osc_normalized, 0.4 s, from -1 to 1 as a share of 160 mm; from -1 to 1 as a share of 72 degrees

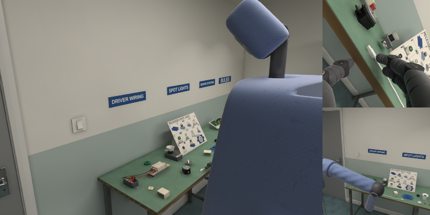R 684 -512 814, 96 21 -19, 28 -50 82, 52, tips 0 -58 177, 15 8 176, -15 24 178. Base. Camera -215 597 1584, 77 -60 -22, -62 -79 -2

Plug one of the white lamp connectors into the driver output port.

[0.166, 0.035, -0.004, 0.000, 0.000, 0.000, 0.32, 0.000, 0.000, 0.000, 0.000, 0.000, 0.000, 0.000, 0.000, 0.000, 0.000, 0.000, 0.000]
